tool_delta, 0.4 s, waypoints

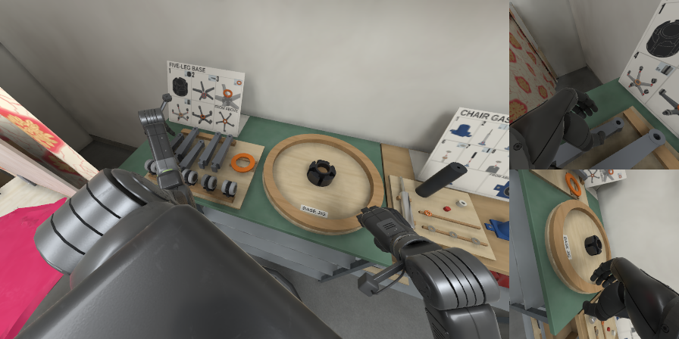R 311 483 152, 40 91 12, -28 0 96, 42, tips 15 18 124, 21 75 125, 4 75 125, -12 76 122, -27 78 110. L -399 549 631, 18 91 38, 90 0 -43, 40, tips 15 -19 124, 21 -75 125, 4 -74 125, -12 -75 122, -27 -77 109. Base. Head 39 52. Camera 651, 0 80 60, 100 0 0

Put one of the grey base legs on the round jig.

R499500500500500500499t500500500m500500500r500500500l500500500 L456512490498492500500t500500500i500501500m500500500r500500500l500500500 B500500500
